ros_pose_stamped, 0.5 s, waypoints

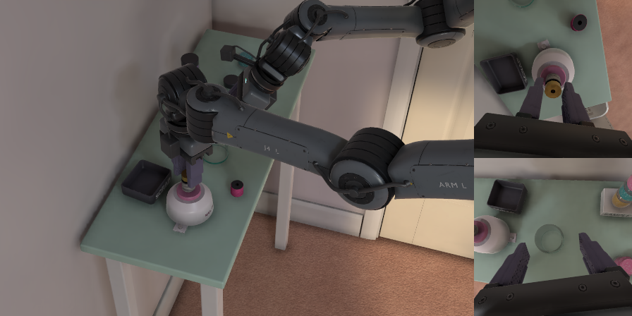R 588 -191 97, 56 8 -83, 14 -99 0, 80. L 629 -24 102, 0 0 -100, -78 63 0, 32. Base. Camera 374 882 1094, 12 -69 -71, -98 -18 1
right_pose: {position: {x: 0.5881, y: -0.1914, z: 0.0972}, orientation: {x: -0.953, y: -0.067, z: -0.294, w: 0.022}}
right_gripper: {position: 0.0797}
left_pose: {position: {x: 0.6293, y: -0.0235, z: 0.1016}, orientation: {x: -0.433, y: 0.901, z: 0.000, w: 0.003}}
left_gripper: {position: 0.0317}
base: {forward: 0.0000, left: 0.0000, turn_left: 0.000}

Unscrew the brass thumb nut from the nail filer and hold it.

right_pose: {position: {x: 0.5878, y: -0.1917, z: 0.0971}, orientation: {x: -0.953, y: -0.067, z: -0.294, w: 0.022}}
left_pose: {position: {x: 0.6289, y: -0.0239, z: 0.1014}, orientation: {x: 0.131, y: 0.991, z: 0.001, w: 0.001}}
base: {forward: 0.0001, left: 0.0000, turn_left: 0.000}
